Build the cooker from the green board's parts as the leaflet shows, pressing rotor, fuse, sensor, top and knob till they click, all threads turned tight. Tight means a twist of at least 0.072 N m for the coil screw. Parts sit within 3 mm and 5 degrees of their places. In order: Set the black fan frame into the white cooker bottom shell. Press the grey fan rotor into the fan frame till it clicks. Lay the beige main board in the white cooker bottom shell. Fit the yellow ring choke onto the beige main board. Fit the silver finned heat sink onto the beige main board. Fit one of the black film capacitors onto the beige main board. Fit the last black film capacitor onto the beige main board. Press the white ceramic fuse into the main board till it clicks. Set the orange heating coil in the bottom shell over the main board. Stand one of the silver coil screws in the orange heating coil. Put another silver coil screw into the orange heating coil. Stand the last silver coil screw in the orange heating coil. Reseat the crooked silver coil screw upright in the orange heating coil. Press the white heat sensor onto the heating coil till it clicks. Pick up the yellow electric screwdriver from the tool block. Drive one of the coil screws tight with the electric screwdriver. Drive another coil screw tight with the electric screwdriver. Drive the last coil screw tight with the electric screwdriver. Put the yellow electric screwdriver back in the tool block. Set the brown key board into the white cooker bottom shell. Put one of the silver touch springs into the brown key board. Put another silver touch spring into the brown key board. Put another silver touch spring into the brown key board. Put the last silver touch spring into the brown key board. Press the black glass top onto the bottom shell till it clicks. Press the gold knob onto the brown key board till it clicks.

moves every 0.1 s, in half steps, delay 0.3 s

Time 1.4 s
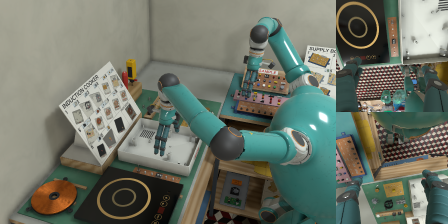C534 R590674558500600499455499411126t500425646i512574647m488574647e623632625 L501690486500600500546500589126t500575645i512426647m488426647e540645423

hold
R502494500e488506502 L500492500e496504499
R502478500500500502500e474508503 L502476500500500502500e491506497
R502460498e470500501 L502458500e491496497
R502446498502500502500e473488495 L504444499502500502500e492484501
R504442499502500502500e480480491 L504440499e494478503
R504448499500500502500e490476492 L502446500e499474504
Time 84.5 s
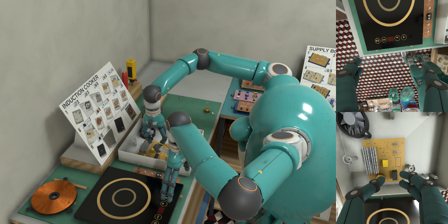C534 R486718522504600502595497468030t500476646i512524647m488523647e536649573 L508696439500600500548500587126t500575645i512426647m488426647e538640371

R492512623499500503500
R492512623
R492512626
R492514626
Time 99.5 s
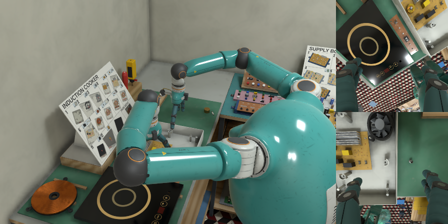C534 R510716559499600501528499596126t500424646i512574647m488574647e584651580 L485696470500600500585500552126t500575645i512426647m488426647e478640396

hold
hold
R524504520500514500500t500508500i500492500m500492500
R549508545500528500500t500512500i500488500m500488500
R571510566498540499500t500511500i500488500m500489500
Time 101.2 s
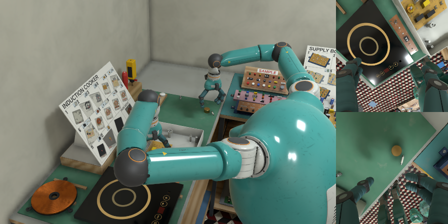C534 R559723603500600500595500530060t500454645i512531632m488532633e634650594 L485696470500600500585500552126t500575645i512426647m488426647e478640396

R499508502t500510493i500495500m500493500
R500502500t500508497i500495500m500495500
Rt500506499i500497500m500496500
Rt500505500
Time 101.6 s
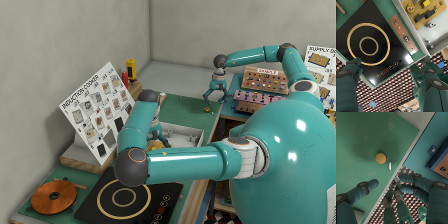C534 R563727607500600500597501523038t500466633i512520630m488522631e636652594 L485696470500600500585500552126t500575645i512426647m488426647e478640396

Rt500507500
Rt500506500
Rt500506500
Rt500505500
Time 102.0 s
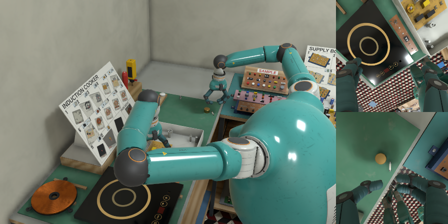C534 R563727607500600500597500523024t500475629i512516630m488516631e636652594 L485696470500600500585500552126t500575645i512426647m488426647e478640396

Rt500502499i500498499m500498499
R500502500t500502500i500500501m500500499
R499506502i500500501m500501500
R499510502i500501500m500501500
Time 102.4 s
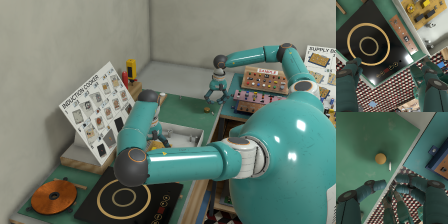C534 R563727607500600500597500523016t500482630i512515630m488515631e636652594 L485696470500600500585500552126t500575645i512426647m488426647e478640396

R499510502t500501500
R499510502500502500500
R499512502
R497512501
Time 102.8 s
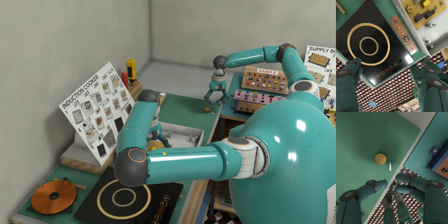C534 R563728607500600500597500523014t500483630i512515631m488515630e635652594 L485696470500600500585500552126t500575645i512426647m488426647e478640396

R497510501
R497510501
R499510502500502500500
R499510502
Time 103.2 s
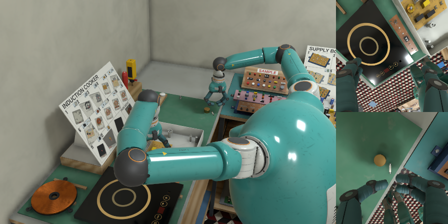C534 R562731607500600500598500522014t500484630i512515630m488515630e635654595 L485696470500600500585500552126t500575645i512426647m488426647e478640396

R498510504
R498512504
R499512502
R499510502501502498500
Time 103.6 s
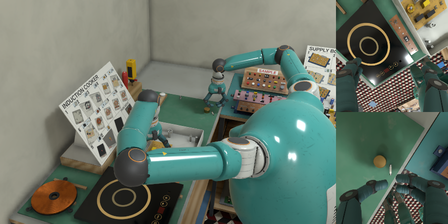C534 R562733608500600500598500521014t500484630i512515630m488515630e634654595 L485696470500600500585500552126t500575645i512426647m488426647e478640396

R497510501
R497510501
R499510502
R498510504
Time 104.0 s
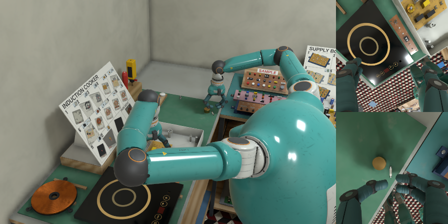C534 R562735608500600500598500521014t500484630i512515630m488515630e633656595 L485696470500600500585500552126t500575645i512426647m488426647e478640396

R498510504
R499510502500502500500
R499512502
R499512502
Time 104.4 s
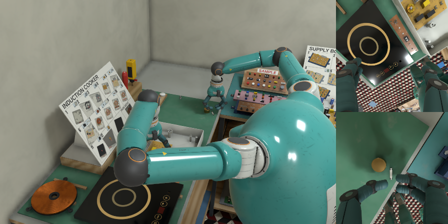C534 R561738609501600500598499521014t500484630i512515630m488515630e632657595 L485696470500600500585500552126t500575645i512426647m488426647e478640396

R497510501
R497510501
R499512502500502500500
R499512502
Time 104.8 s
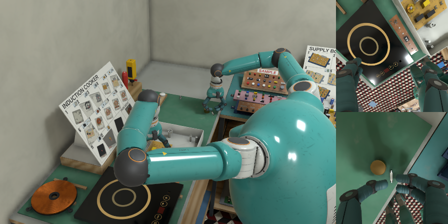C534 R561740609501600500598499520014t500484630i512515630m488515630e631658595 L485696470500600500585500552126t500575645i512426647m488426647e478640396

R499510502
R499508502
R499508502
R500510500
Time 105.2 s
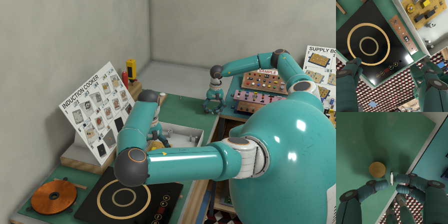C534 R561742609501600500598499519014t500484630i512515630m488515630e631659595 L485696470500600500585500552126t500575645i512426647m488426647e478640396

R500510500
R500508500
R500506500
R500504500
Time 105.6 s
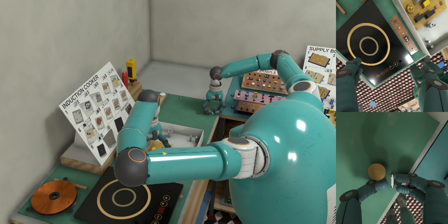C534 R561744610501600500598499519014t500484630i512515630m488515630e630660595 L485696470500600500585500552126t500575645i512426647m488426647e478640396

R500504500
R500504500
R500506500
R500500500
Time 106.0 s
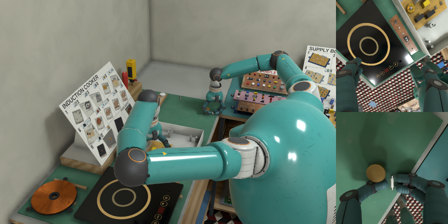C534 R561746610501600500598499519014t500484630i512515630m488515630e630661595 L485696470500600500585500552126t500575645i512426647m488426647e478640396

Ri500500501m500500501
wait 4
Rt500505500i500495500m500495500
hold
Ri500495500m500495500
Rt500504500i500495500m500495500
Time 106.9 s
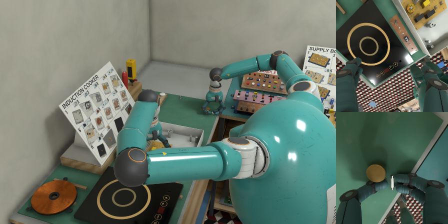C534 R560746610501600500598499519014t500484629i512515631m488515631e630661595 L485696470500600500585500552126t500575645i512426647m488426647e478640396

Ri500495500m500495500
R500502500t500503500i500495500m500495500
Rt500500499i500499499m500499499
Rt500502498i500498498m500499498
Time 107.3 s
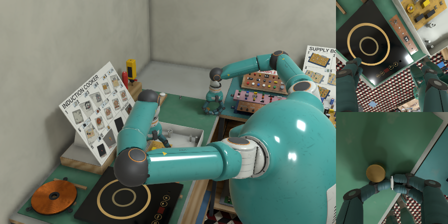C534 R561746610501600500598499519004t500489629i512510631m488510631e630661595 L485696470500600500585500552126t500575645i512426647m488426647e478640396

Rm500498498
Rt500503498i500497499
hold
hold
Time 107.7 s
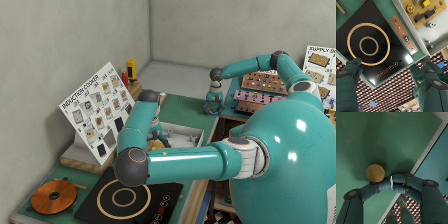C534 R561746610501600500598499519002t500490629i512508631m488508631e630661595 L485696470500600500585500552126t500575645i512426647m488426647e478640396

R500466500
R498430499
R496404498
R491402488500502500500
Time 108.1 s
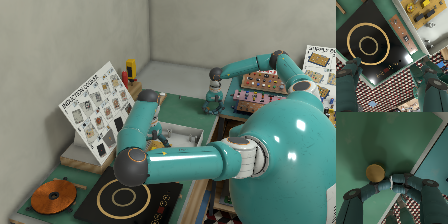C534 R561746610501600500598499519001t500490629i512508630m488508630e630661595 L485696470500600500585500552126t500575645i512426647m488426647e478640396

R466430461500508500500
R440468431498514499500
R425492416498516499500e433496498
R421494414500518500500
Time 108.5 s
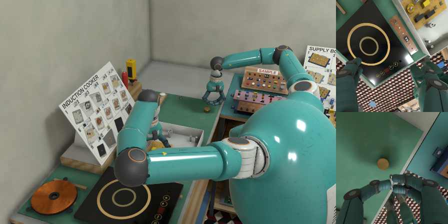C534 R560728609500600500598500518001t500490629i512508631m488508630e632653595 L485696470500600500585500552126t500575645i512426647m488426647e478640396

R424494413500518500500
R424492413499516502500
R423492415497516501500
R423494415498516499500
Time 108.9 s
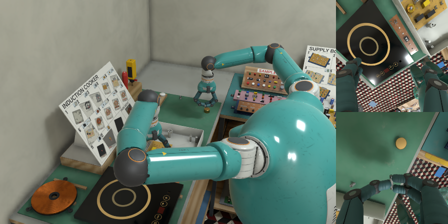C534 R545723592501600500600499507001t500490629i512508631m488508630e620652594 L485696470500600500585500552126t500575645i512426647m488426647e478641396

R423496415500518500500
R423494415499518502500
R424492413499516502500
R424494413500516500500e413494446
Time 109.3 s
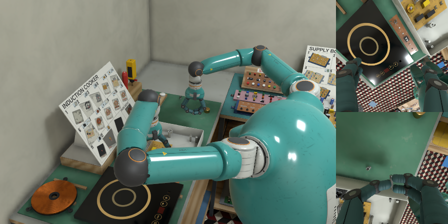C534 R527722571501600500600499493001t500490629i512508631m488508630e597653588 L485696470500600500585500552126t500575645i512426647m488426647e478641396

R423494415500516500500
R425494416500516500500
R432502424500516500500
R443512437499514502500
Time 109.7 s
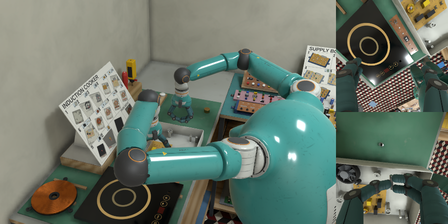C534 R513720555500600500598500482001t500490629i512508631m488508630e583653580 L485696470500600500585500552126t500575645i512426647m488426647e478641396

R467536464
R489558487
R500568500
R501564503
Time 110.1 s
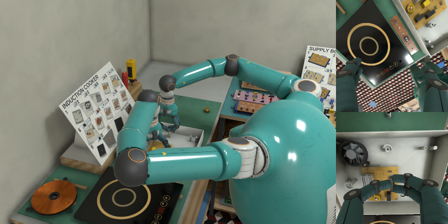C534 R498721538501600500596499471001t500490629i512508631m488508630e568654566 L485696470500600500585500552126t500575645i512426647m488426647e478641396

R500546500500500500500
R500526500
R500512500
hold
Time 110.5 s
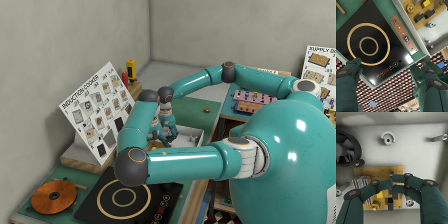C534 R497735537500600500595500470001t500490629i512508631m488508630e566663564 L485696470500600500585500552126t500575645i512426647m488426647e478641396

R500502500
hold
hold
hold
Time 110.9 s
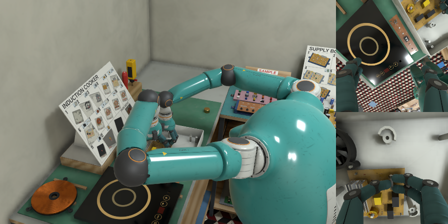C534 R497738537500600500595500470001t500490629i512508631m488508630e566664563 L485696470500600500585500552126t500575645i512426647m488426647e478640396

hold
R499500497
R498500495
R498502492501500498500
R498504495
R499508497
R500510500
R500510500
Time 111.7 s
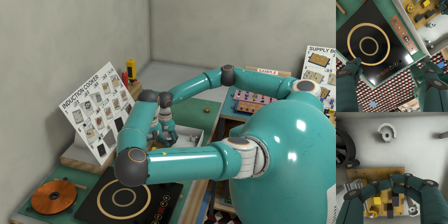C534 R497738536501600500595499470001t500490629i512508631m488508630e565664563 L485696470500600500585500552126t500575645i512426647m488426647e478641396

R500508500
R500500500
hold
hold
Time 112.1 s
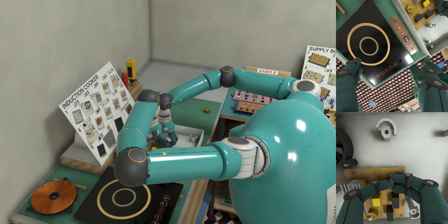C534 R497739535501600500595499470001t500490629i512508631m488508630e565665562 L485696470500600500585500552126t500575645i512426647m488426647e478640396

hold
hold
Ri500497498m500499500
Rt500502499
Rt500501499i500499499
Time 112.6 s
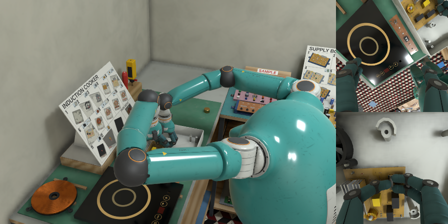C534 R497739535501600500595499470001t500490629i512508630m488508630e565665562 L485696470500600500585500552126t500575645i512426647m488426647e478641396

Rt500499500i500501500m500501500
Rt500498500i500502500m500502500
Rt500496500i500504500m500504500
hold
Rt500498500i500504500m500503500
Rm500502500
hold
R500496500
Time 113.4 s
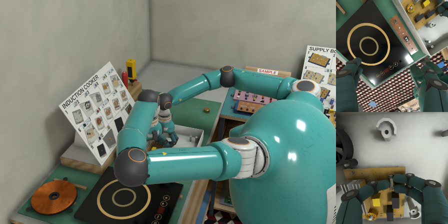C534 R497739535501600500595499470008t500486629i512511630m488511630e565665562 L485696470500600500585500552126t500575645i512426647m488426647e478641396

R500492500
R499490502497500496500
R499492502496500491500
R508496498496500491500
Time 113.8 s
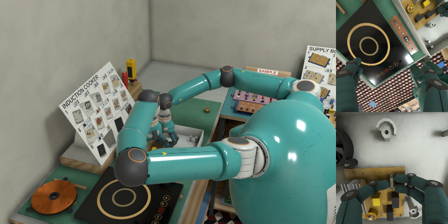C534 R497739535501600500595499470010t500486629i512513631m488512630e565665562 L485696470500600500585500552126t500575645i512426647m488426647e478641396

R518500492
R517502493
hold
R502500501
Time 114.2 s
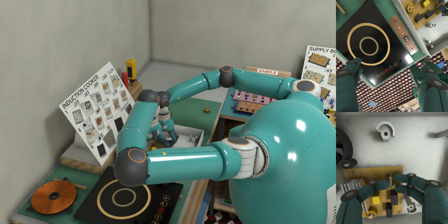C534 R498737535506600498595494470010t500486629i512513631m488513630e564664561 L485696470500600500585500552126t500575645i512426647m488426647e478641396

hold
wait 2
R500504500
R500510500
R501514498
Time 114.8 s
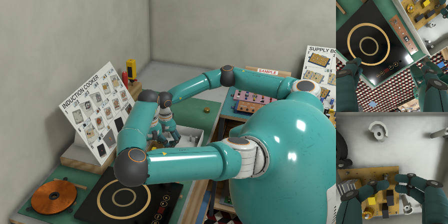C534 R499738535506600498595494470010t500486629i512513631m488513630e565664563 L485696470500600500585500552126t500575645i512426647m488426647e478641396

R501518498t500499501
R503522499t500499502
R503522499
R505520498t500497505
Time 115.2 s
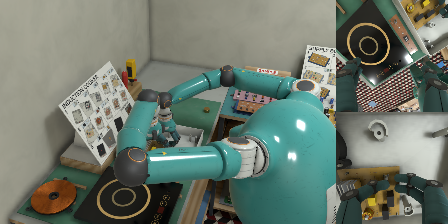C534 R499739535506600498595494470008t500487627i512513631m488513630e565665562 L485696470500600500585500552126t500575645i512426647m488426647e478640396

R505518498t500496506
Rt500496507
Rt500495507
R505512498t500495508 L497498501t500497500i500503500m500503500
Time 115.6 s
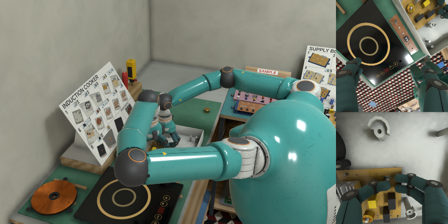C534 R499740535505600498595495470008t500488626i512513631m488513630e565665562 L485696470500600500585500552126t500575645i512426647m488426647e478641396

R505484498t500494508 L473504495500486500500t500489500i500511500m500511500
R509444500t500494508 L441512486499470502500t500488500i500512500m500512500
R529418513500502500500 L411518479498454504500t500489500i500511500m500511500
R558412527500506500500t500502497 L392522476500444504500t500492500i500511500m500511500
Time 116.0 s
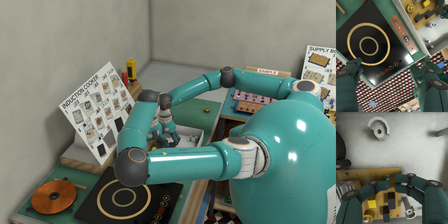C534 R499739535505600498595494470008t500487628i512513631m488513630e565665562 L485696470500600500585500553126t500573646i512428647m488428647e478641396

R588432539500508500500 L382526475500438504500t500494500i500511500m500511500
R605450545502508501500t500503496 L378526473500436504500t500495500i500511500m500511500
R612462549502510501500 L378528473497436505500t500494500i500504500m500504500
R614464550500510500500 L378526473499436506500t500493500i500504500m500504500
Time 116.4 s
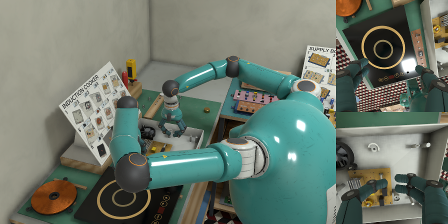C534 R508723538505600498594494467012t500484633i512513631m488513630e571656569 L465700465499600500561501579100t500560646i512443647m488443647e479642393

R613466552500510500500 L377526475499434506500t500492500i500503500m500503500
R614466550500510500500 L376526474499434506500t500496500i500507500m500507500e481518540
R614468550501510498500 L377528475501436507500t500502500i500501500m500501500e479520548
R613466552501510498500 L379530476502436508500t500500499i500502500m500502500e479524555
